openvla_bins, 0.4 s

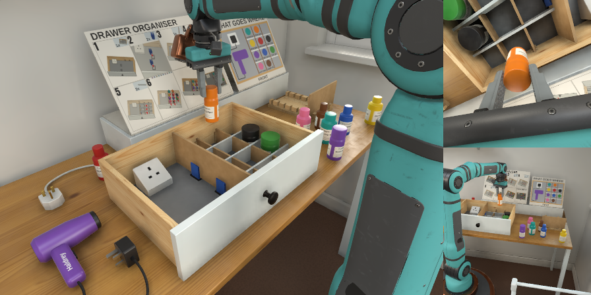R -30 -158 795, 4 84 53, -87 29 -39, 36. Base. Camera 500, -4 -85 -53

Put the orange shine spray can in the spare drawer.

130 181 161 128 128 128 0 128 128 128
